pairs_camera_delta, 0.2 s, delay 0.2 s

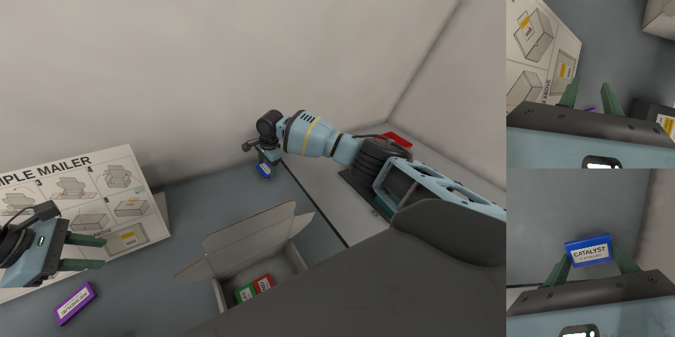R 55 -2 714, 0 68 74, -52 -63 58, 74. L -354 193 401, 42 46 78, 43 66 -62, 40. Base. Camera 1333, 0 -69 -73

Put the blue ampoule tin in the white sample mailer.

R: position x=+0 y=-52 z=-56 rotation rx=-0.2 ry=+0.0 rz=+0.0 grip=-10 | L: position x=+0 y=+0 z=+0 | base forward=+0 left=+0 turn_left=+0.0
